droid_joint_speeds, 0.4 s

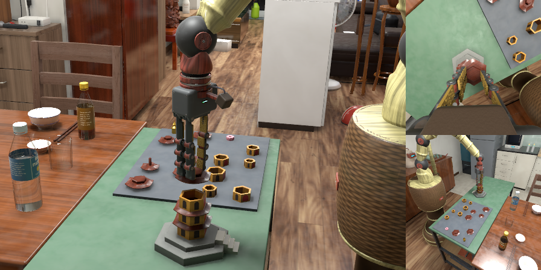R joints -31 20 29 88 0 43 61, 537 306 181, 0 0 -100, -49 -87 0, 37. Torso joints 227. Base. Camera 336 1301 649, 17 -92 -37, -98 -19 2

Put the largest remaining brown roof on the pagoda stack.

[-0.10, 0.08, -0.02, -0.08, 0.02, 0.03, 0.10, 0.78, 0.000, 0.000, 0.000, 0.000]
